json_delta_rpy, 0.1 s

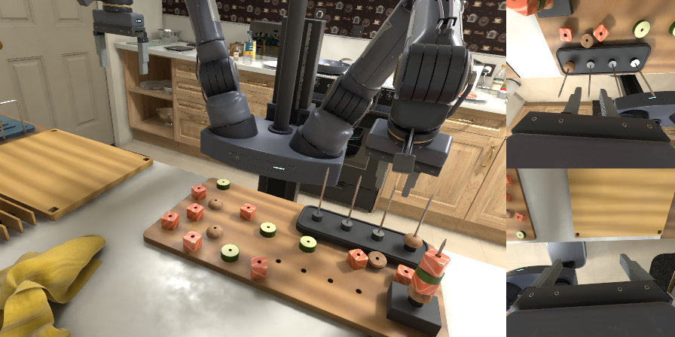R 331 -339 261, 0 0 -100, 0 -100 0, 110. L 436 324 163, -40 9 -91, -21 -98 0, 34. Base. Camera 976 228 421, -85 -26 -46, -34 94 9

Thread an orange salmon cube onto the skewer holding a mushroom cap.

{"left": {"position": {"x": 7.7, "y": -3.0, "z": -10.9}, "rotation": {"roll": 0.0, "pitch": 0.3, "yaw": -4.5}}}
